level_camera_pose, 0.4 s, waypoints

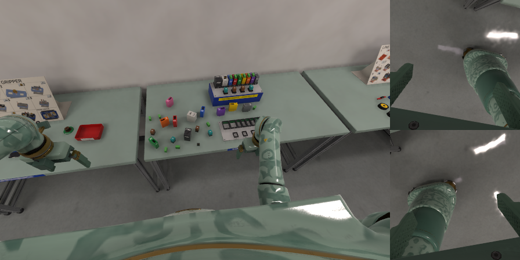R 254 652 319, 0 100 0, 99 0 12, 110. L -438 523 214, 0 100 0, 99 0 12, 110. Base. Head -7 55. Camera 898, 0 82 57, 100 0 0
R564663330500600500599500512110 L390631303500600500599500512110 B500500500 E500500

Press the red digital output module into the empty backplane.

L388632329500600499599500512110
